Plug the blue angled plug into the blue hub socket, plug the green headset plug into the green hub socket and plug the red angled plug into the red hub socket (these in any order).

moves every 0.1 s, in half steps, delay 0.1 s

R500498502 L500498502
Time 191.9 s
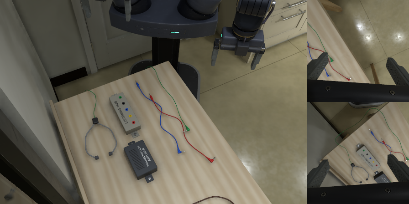C555 R468638424500600500599500486110e440570496 L563664398500600500599500486110e585575467

R500500500500496500500 L494504496
R500502498500490498460 L486512484498498500460
R500504494500482498460 L472526466498496500460
R500508490500474496460 L456540448498492500460
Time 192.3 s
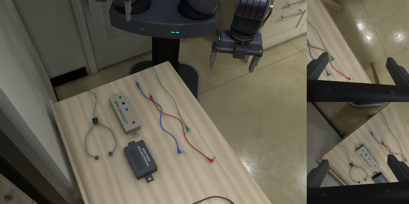C555 R468638423501600500600499493110e440570496 L560667394500600499599500487094e583576462

R498510488498466496500 L446550434496490502460
R498510486498462496500 L440554428494490502460
R500510488498462496460 L440556428494492502460
R502512486498462494460 L438558424496490502469
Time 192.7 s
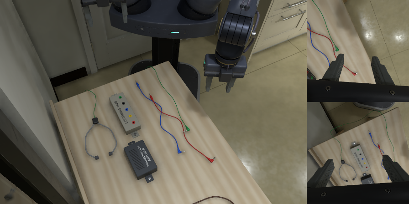C555 R468641420504600500598496519077e439571493 L548678379499600497600501494037e574586447

R500510486498462494460 L440556424496490502500
R500510486498462496460 L440554426494490502500
R500510486498460496472 L438556426494490502500
R500512486498460494500 L438558426494490502500
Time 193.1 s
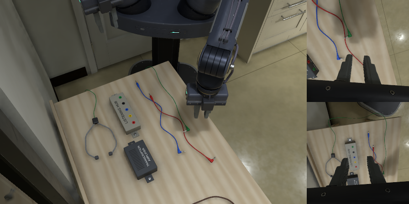C555 R468643416507600501588493547020e438573489 L535690363498600495600502502020e563600433

R500510486496462494500 L442558428494490502500
R500510486496464496500 L446556434494492502500
R500510486496462496500 L458554448496494502500
R500510486496462494500 L472552464
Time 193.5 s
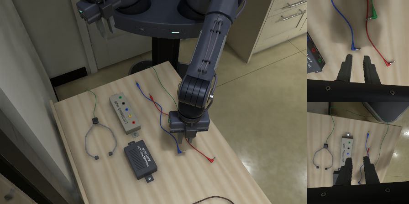C555 R467646413511599501571491569020e436574486 L523703349498600492600503508020e552620424

R502510488494462494500 L486540482498498500500
R502510488494466496500 L496522494498498500500
R502506490496474496500 L500508500
R500504494498482498500
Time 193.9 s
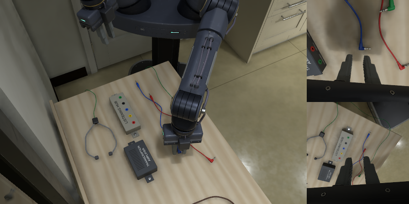C555 R468648410515599501552492585020e435576483 L521709346498600491600503509020e549628422

R500502498498490500500 L502500502
hold
hold
hold
hold
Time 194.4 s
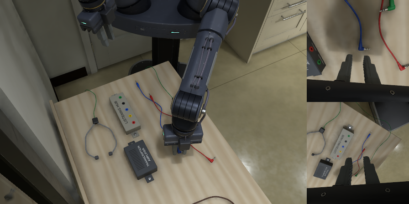C555 R468649409515599501548492587020e435577482 L522709346498600491600503509020e549628422

hold
R502498504 L500496504
hold
L502496504
R500498504 L502498504
hold
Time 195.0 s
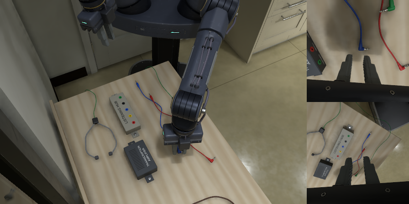C555 R468648409515599501548492587020e435576483 L522709346498600491600503509020e549627422

L500500506
L500506516504496500500
L500512526508494498500
L500520536512492498500
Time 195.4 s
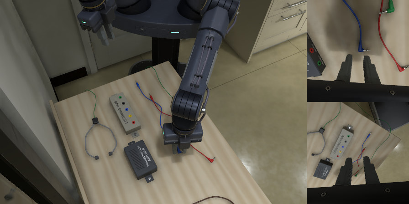C555 R468648410515599501548492587020e435576483 L522710348498600493599503511020e549626422

L500526538512492498500
L502526526508494498500
L502520512
L500512506
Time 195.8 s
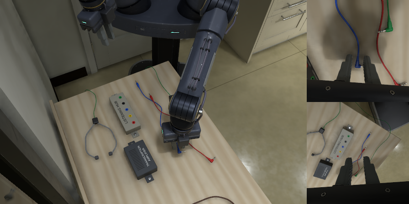C555 R468648410515599501548492587020e435576483 L522715354500600500599500515020e549627422

hold
hold
L502498502500500500480
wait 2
L500498502
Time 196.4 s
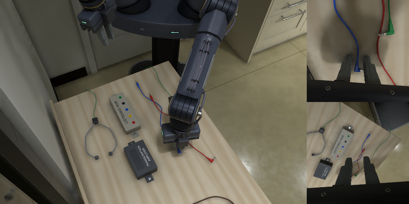C555 R468648410515599501548492587020e435576483 L522717354500600500599500515020e549628422

hold
hold
R502498502500498500500 L500496502
R502502500500494498500 L500490504
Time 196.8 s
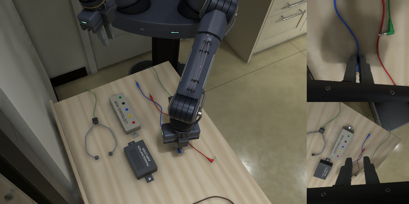C555 R468648410515599501548492587020e435576483 L522717354500600500599500515005e549628422

R502506496498488498500 L496482506502502504500
R500512492496478498500 L488474514506506510500
R502516490496470496500 L480470524510510516500
R502518490496466496500 L470472534514514522500
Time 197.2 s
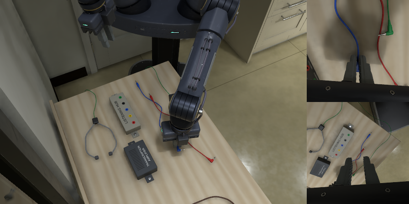C555 R468650408516599501537493593020e434578480 L520713356495600503599504513005e551625422

R502520488496466496500 L462476540516516526500
R502520488494464496500 L458478544518518530500
R502520488494462494500 L458474544516518532500
R502518488494464494500 L460476544514516532500
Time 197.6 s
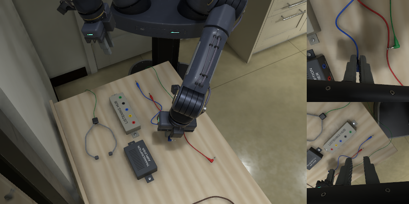C555 R468655405519598503511495599020e432581476 L511708364477596516597523502005e556624422

R502522488494464496500 L458476544514516534500
R504520488494466496500 L458476542514516534500
R504520488494466494500 L460474542514516534500
R502520488492464494500 L460474544512516534500
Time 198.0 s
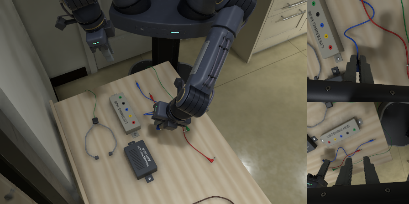C555 R469659402522598504485499599020e430585472 L502703373458586529589546494005e562625421

R502520488492464494500 L460474542510516536500
R502518488492464494500 L460472542510514536500
R502520488492464496500 L460472544510512536500
R502520488492464496500 L460472544510512536500
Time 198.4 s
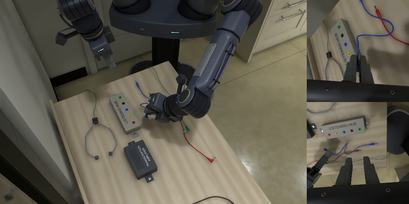C555 R469664399525597505459506591020e428589468 L494697381441570540573567490005e567628421

R502520488492466494500 L462472542508512538500
R502522488492464494500 L460472542508510538500
R502520488492464494500 L462470540506508538500
R502520488492464494500 L462470542506508538500e518538494
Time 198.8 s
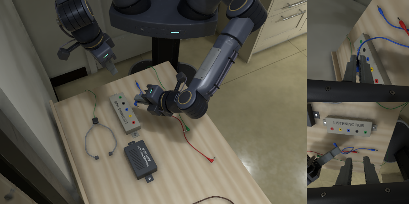C555 R469669396527596507437512577020e426595463 L485692390428550549552585489005e571633420

R504522490490466494500 L464472540506508538500e514544494
R506528492492472494500 L468474536506506536500e512544496
R508538494494478494500 L472476532504504530500
R514544498496488498500 L482484520502502520500
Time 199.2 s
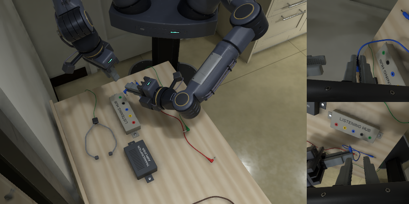C555 R470674394530595508422519559020e424600460 L478686397421527554527596491005e574640419

R516550504498494500500 L490490512502502512500
R514540506498498500500 L496494506
R510528506
R506514504 L500498504
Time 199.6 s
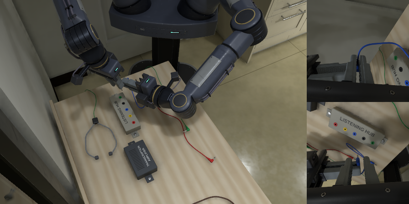C555 R473684394530595508419521555020e424603457 L476684399419521556519598492005e574642419

R502506502
hold
hold
hold
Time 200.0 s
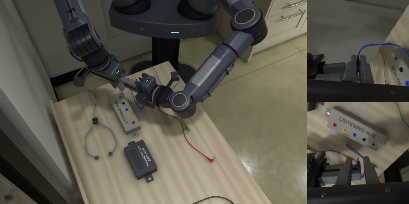C555 R473685394530595508420521556020e424603457 L476684400419521556520598492005e574642419

R502498502
hold
hold
hold
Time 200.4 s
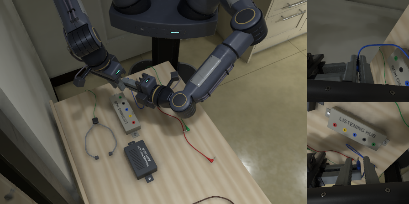C555 R473685394530595508420521556020e424603457 L476684400419521556520598492005e574642419

hold
hold
hold
hold
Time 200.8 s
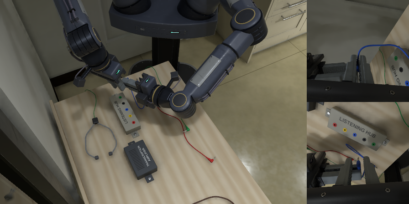C555 R473685394530595508420521556020e424603457 L476684400419521556520598492005e574642419

hold
hold
hold
hold
